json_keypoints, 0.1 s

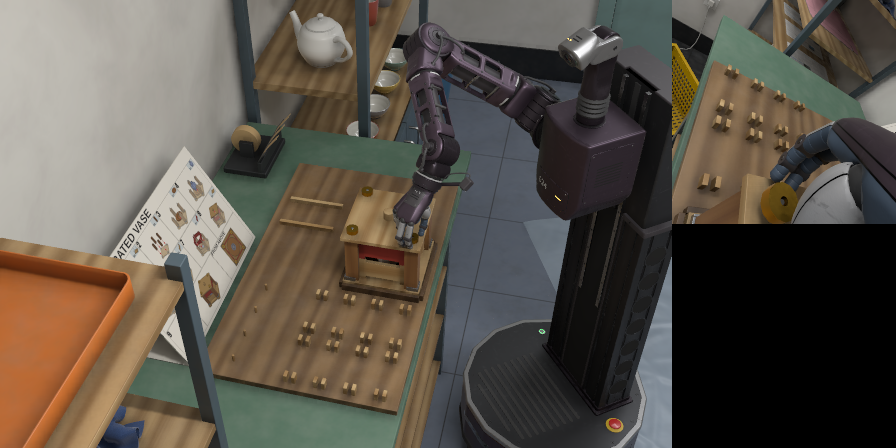R 466 1 189, -1 -2 -100, 91 42 -1, 33, tips 13 17 104, 20 62 105, 5 62 105, -8 34 53, -18 33 49. Base. Camera 1088 1230 1468, -25 -70 -67, -93 37 -4
{"arm": {"points": [466.2, 3.1, 308.6, 441.7, -10.0, 189.0, 489.4, 12.3, 188.4], "thumb": [13.1, 16.6, 104.1], "index": [19.9, 61.9, 105.2], "middle": [5.4, 62.0, 105.3], "ring": [-8.3, 34.1, 53.3], "little": [-18.2, 32.7, 49.3]}, "base": [0.0, 0.0, 0.000]}

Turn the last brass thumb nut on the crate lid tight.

{"arm": {"points": [467.4, 2.0, 309.1, 448.9, -18.8, 189.4, 484.5, 20.6, 188.8], "thumb": [13.2, 16.1, 104.2], "index": [19.7, 62.6, 105.6], "middle": [5.5, 61.9, 105.4], "ring": [-8.3, 34.1, 55.1], "little": [-18.0, 32.7, 49.5]}, "base": [0.1, 0.1, 0.000]}
